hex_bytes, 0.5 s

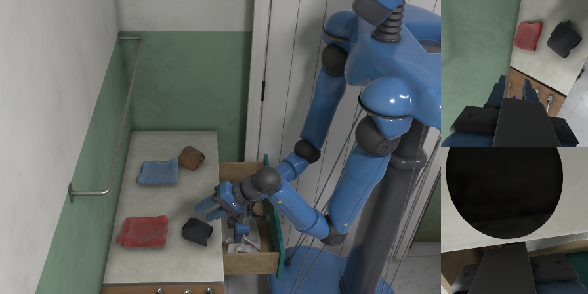R 88 1344 1168, -7 99 7, -11 -8 99, 3. L -28 994 960, -77 64 6, 64 77 3, 39. Base. Camera 2014, 1 62 79, 100 -2 0

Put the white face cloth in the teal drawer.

78C76E7F47AD8026E1F34800800800800800800967800800800
